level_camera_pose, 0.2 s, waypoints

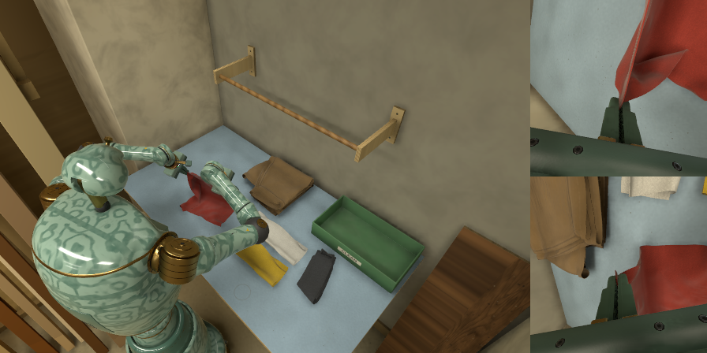R -176 1022 961, 23 88 42, -40 48 -78, 2. L -399 1023 1073, 21 88 43, -41 48 -78, 3. Base. Camera 1158, -2 70 71, 100 2 0
R456756490523588542460548422002 L400756518521588543459548422003 B500500500

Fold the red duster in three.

R458759493524587543460549423002 L402759522522587544460549423003
